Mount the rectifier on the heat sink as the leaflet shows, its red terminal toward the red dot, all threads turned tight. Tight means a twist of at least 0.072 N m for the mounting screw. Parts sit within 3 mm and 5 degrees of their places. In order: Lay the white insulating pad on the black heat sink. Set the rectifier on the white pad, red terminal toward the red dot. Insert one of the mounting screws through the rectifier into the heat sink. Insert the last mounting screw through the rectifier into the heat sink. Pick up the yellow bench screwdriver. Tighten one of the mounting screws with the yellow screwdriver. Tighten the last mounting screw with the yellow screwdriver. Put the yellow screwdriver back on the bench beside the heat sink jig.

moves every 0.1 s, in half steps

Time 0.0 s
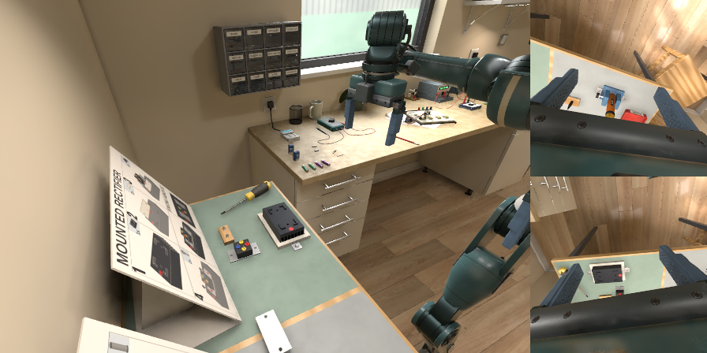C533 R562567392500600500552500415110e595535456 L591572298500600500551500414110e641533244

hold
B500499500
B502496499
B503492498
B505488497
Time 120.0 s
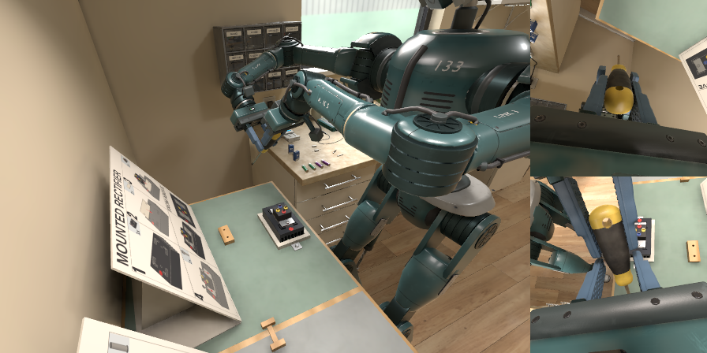C533 R503585420544569443421500439035e524533509 L505579419460577550421499438032e552541320

hold
R500500502500500500492
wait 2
R502500500
R502500500500500500492
hold
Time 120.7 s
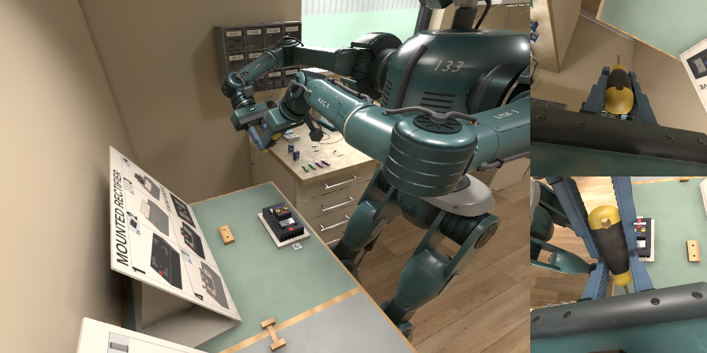C533 R503585420544569442421500439030e524533509 L505579419461577550421500439032e552541320

hold
L498500498500498500522
hold
hold
hold
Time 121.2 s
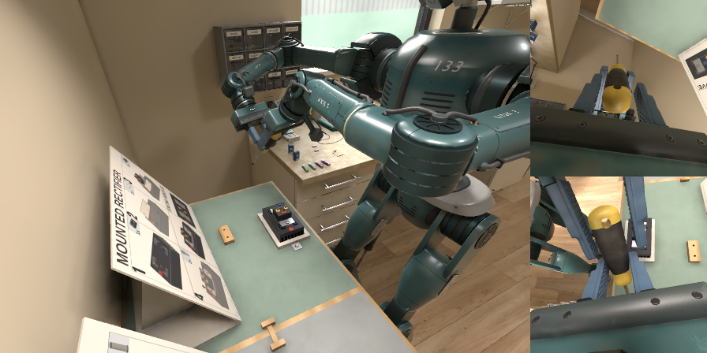C533 R503585420544569442421500439030e524533510 L505579419460577550421500438052e552541320

hold
hold
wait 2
L505490495
L512480488
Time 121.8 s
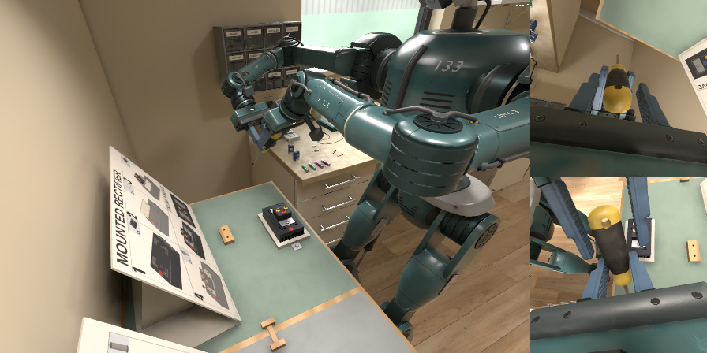C533 R503585420544569442421500439030e524533510 L505578419460577550421500438054e553541320

R500498500 L520462474
R500500500500498500500 L526448465
R496506501499492506500 L530444464e520464464
R492514503499484514500 L529448466
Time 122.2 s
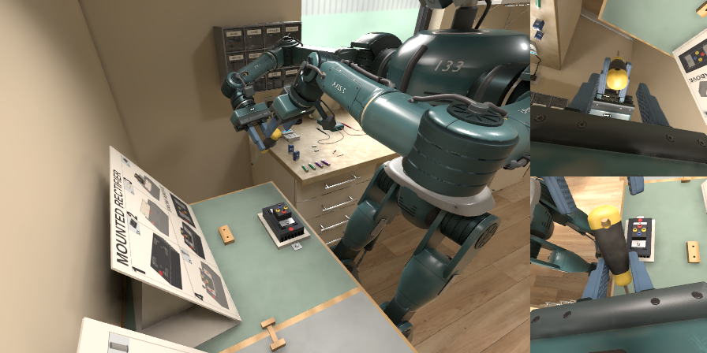C533 R503586420544569443422498437030e524533509 L511568412460577550422500438054e556535313

R487526506501472528500e490490488 L520460476
R483536507501462538500 L513476483
R479540506499456543500 L506488491
R479542508500454545500
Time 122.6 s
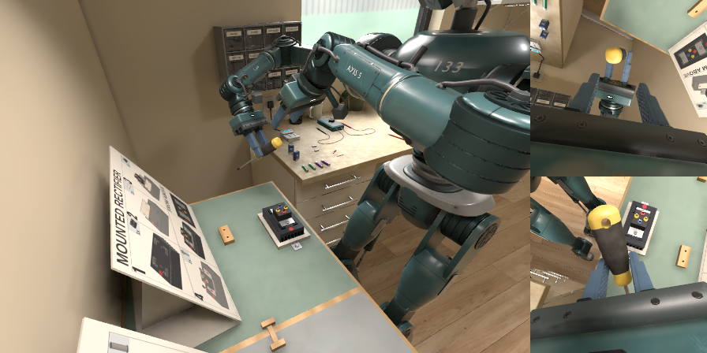C533 R499593421538581455445480418030e521532506 L514562407460577550422500438054e559532309

R479542508502452544500
R481542507503450542500
R483544507507446537500e484492478
R485544507510442533500
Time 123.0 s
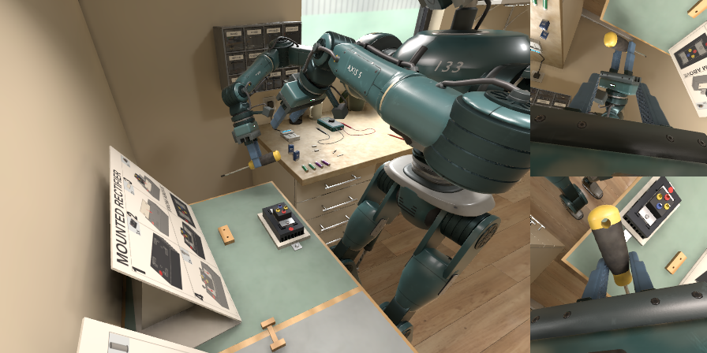C533 R495603423526592470489472405030e518532502 L514562408460577550422500438054e559532309

R485542507512442530500
R485542509513444528500
R485542509513442526500
R485542509513442526500
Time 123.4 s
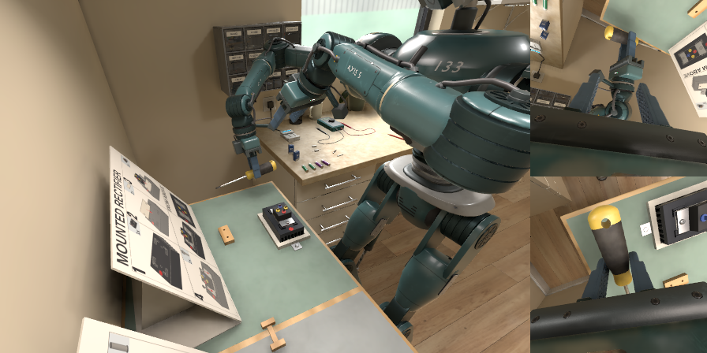C533 R492612425514598489538484409030e513533495 L514562408460577550422500438054e559532309

R485544507512448524500e485502474
R487544504512458520500e485504472
R492546503506474513500e488508478
R496546501503488506500
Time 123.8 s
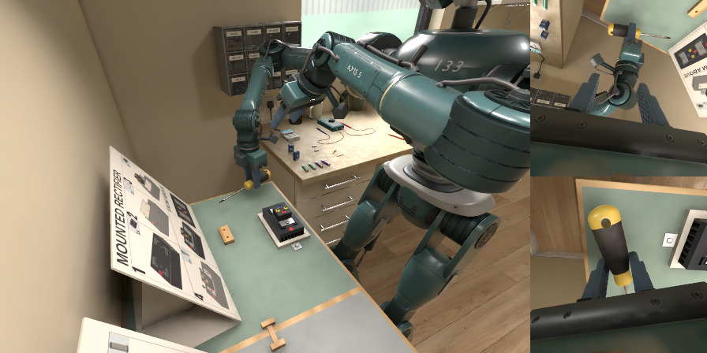C533 R489622426501600500566499425030e510534489 L514562408460577550422500438054e559531309

R498544500500496502500
R500538500
R500528500
R500518500
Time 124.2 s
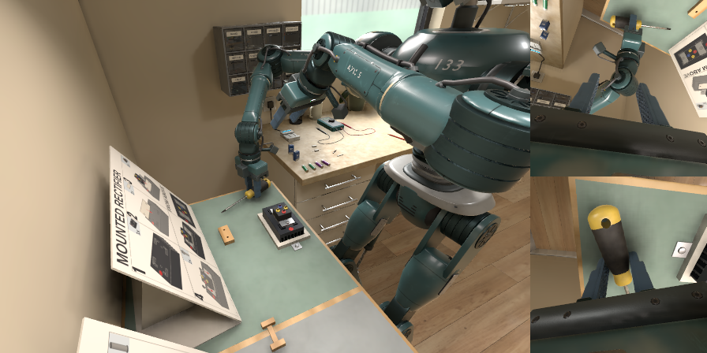C533 R489631426500600500568500426030e509538487 L514562408460577550422500438054e559531309

R500508500
R500504500
hold
hold
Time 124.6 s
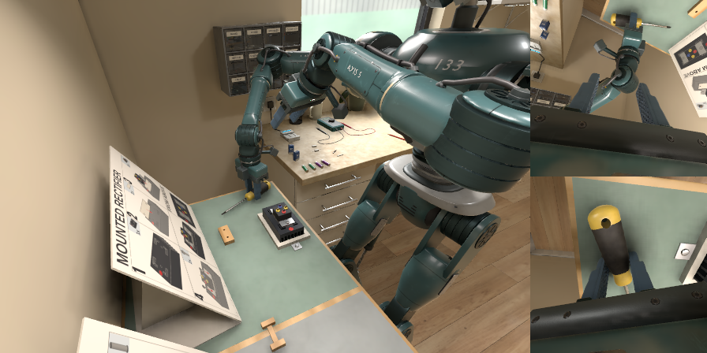C533 R489632426500600500567500426030e509538487 L514562408460577550422500438054e559531309

hold
R502500500500500500520
hold
R500500500
hold
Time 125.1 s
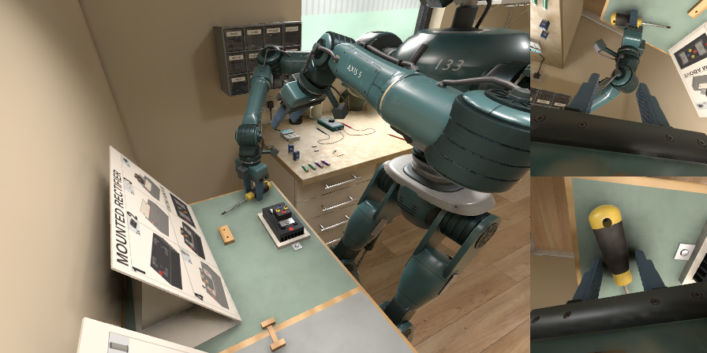C533 R489632426500600500567500426050e509538487 L514562408460577550422500438054e559531309

hold
hold
R500492500
R500480500
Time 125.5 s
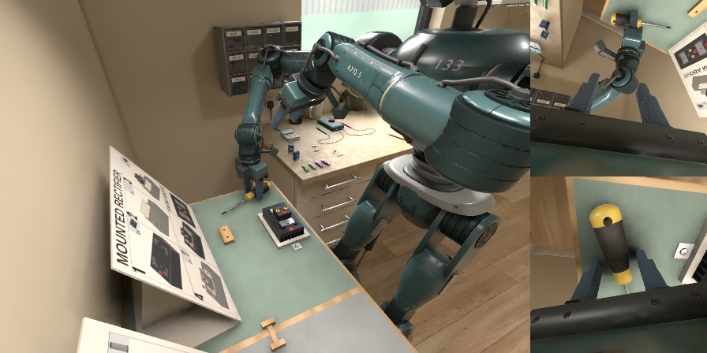C533 R489631426500600500567500426050e509538487 L514562408460577550422500438054e559531309

R500458500
R500434500
R500422502
R500422502
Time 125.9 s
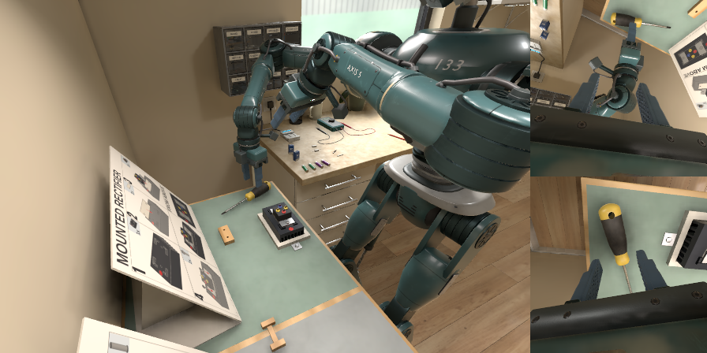C533 R489616426500600500567500426050e511533491 L514562408460577550421500438054e559531309

R500434500
R500454500e507476505
R500474500
hold
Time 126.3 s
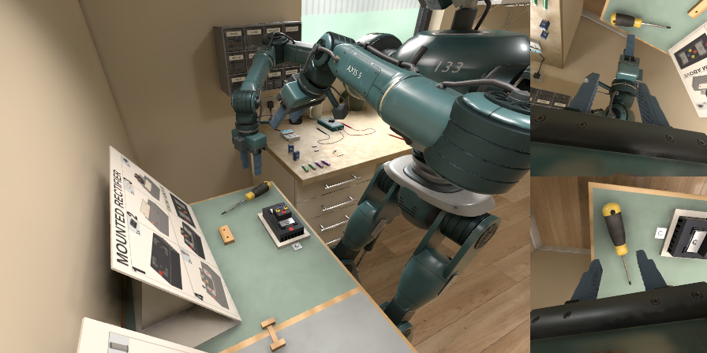C533 R489607426500600500567500426050e513528493 L514562408460577550422500438054e559532309

R500498500
hold
hold
hold
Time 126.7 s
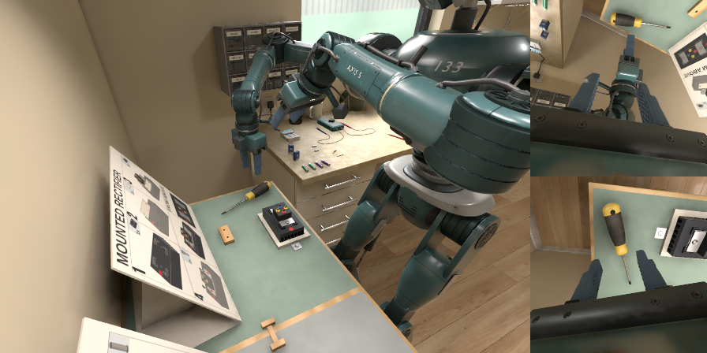C533 R489607426500600500567500426050e513528493 L514562408460577550422500438054e559532309

hold
hold
hold
hold
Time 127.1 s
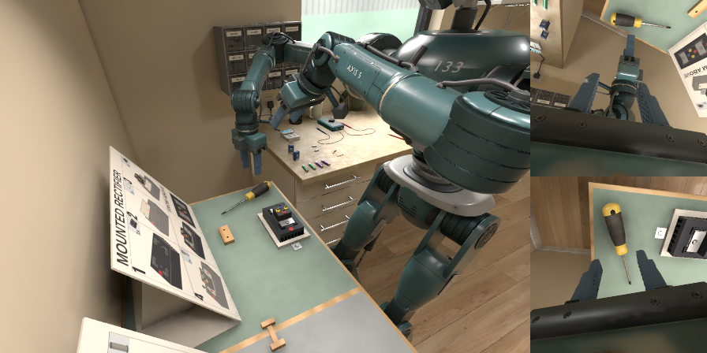C533 R489607426500600500567500426050e513528493 L514562408460577550422500438054e559532309

done
